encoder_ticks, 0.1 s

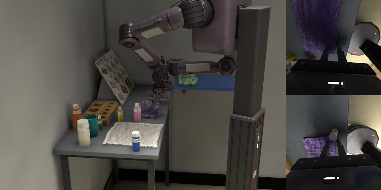R joints -2 -4 -14 89 17 -81 59, 450 -123 28, 9 5 -99, -88 -46 -10, 25. L joints 73 13 -123 92 -56 -24 106, 366 51 28, 9 5 -99, -88 -46 -10, 26. Torso joints 872. Base. Camera -556 1415 688, 56 -76 -32, -81 -59 -2
2023,2008,1884,3060,2244,1122,2723,25,2877,2194,652,3091,1416,1780,3255,26,872,0,0,2048

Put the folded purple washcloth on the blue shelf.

2023,2005,1889,3049,2241,1133,2721,25,2870,2191,648,3080,1424,1778,3248,25,872,0,0,2048
